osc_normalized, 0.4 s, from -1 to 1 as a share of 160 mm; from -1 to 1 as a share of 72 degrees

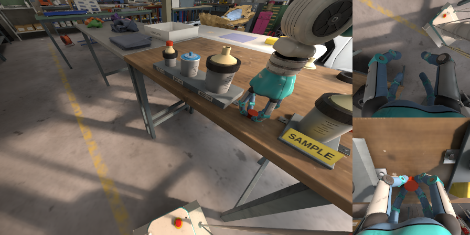R 301 -323 13, 0 0 -100, -90 44 0, 21, tips 0 -17 122, 17 0 123, 0 17 123, -17 0 122. L 350 380 217, 0 0 -100, 0 -100 0, 58, tips 0 35 123, 35 0 123, 0 -36 123, -36 0 123. Base. Head -21 46. Camera 151 -29 249, 65 -25 -72, -36 -93 0

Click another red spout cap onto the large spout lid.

[0.001, 0.002, 0.093, 0.000, 0.000, 0.000, 0.90, 0.000, -0.006, 0.004, 0.003, 0.000, 0.007, 0.000, 0.000, 0.000, 0.004, 0.000, 0.007, 0.000, 0.000, 0.000, 0.000, 0.000, 0.000, 0.08, 0.000, 0.000, 0.000, 0.000, 0.000, 0.000, 0.000, 0.000, 0.000, 0.000, 0.000, 0.000, 0.000, 0.000, 0.000, 0.000, 0.000]
